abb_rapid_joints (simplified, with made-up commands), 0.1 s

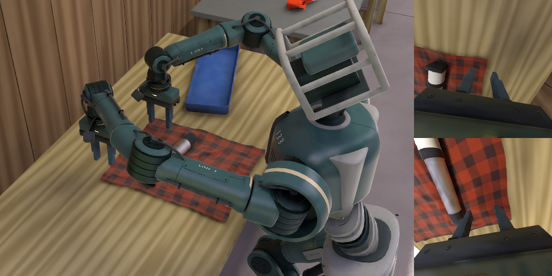R joints 111 22 -111 78 -68 82 -35, 530 -106 76, 0 0 -100, 100 -8 0, 49. L joints 104 14 -106 56 108 -88 -51, 591 109 76, 1 2 -100, 100 -2 0, 36. Torso joints 246. Base. Camera -130 1099 1093, 30 -72 -62, -92 -40 2
T_ROB_R: MoveAbsJ [110.8,21.7,-111.2,78.0,-68.1,81.8,-34.6], v10, fine, tool0;
T_ROB_R: g_MoveTo 48.9;
T_ROB_L: MoveAbsJ [104.2,13.7,-106.3,56.2,107.6,-87.8,-50.9], v10, fine, tool0;
T_ROB_L: g_MoveTo 36.3;
Set_torso [246.4];
Set_base [0.0,0.0,0.0];

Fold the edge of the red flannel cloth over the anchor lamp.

T_ROB_R: MoveAbsJ [108.4,21.9,-111.4,68.8,-69.2,83.5,-45.1], v400, fine, tool0;
T_ROB_L: MoveAbsJ [101.8,12.9,-107.2,56.0,106.7,-85.0,-50.4], v200, fine, tool0;
Set_base [-0.1,0.0,0.0];
